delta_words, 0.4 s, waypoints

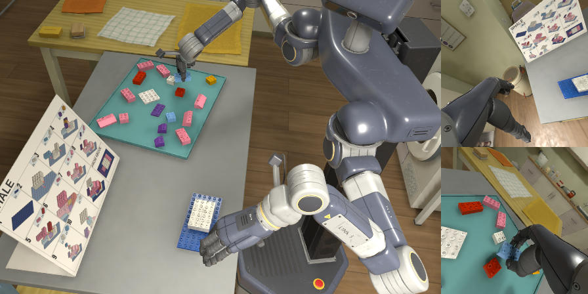R -101 957 1236, 0 100 1, -21 -1 98, 26, tips 15 26 124, 23 67 125, 6 67 125, -10 41 57, -21 41 52. L 64 753 402, 0 100 0, 99 0 13, 96, tips 15 12 123, 21 -106 124, 4 -106 125, -13 -107 122, -28 -104 102. Base. Camera 1034, 4 74 67, 100 -5 0

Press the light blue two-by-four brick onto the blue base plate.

R right 13 near 103 ccw 10 close 15t502525492i499488497m500488496r499501499l500501499 L right 0 tipaway 0
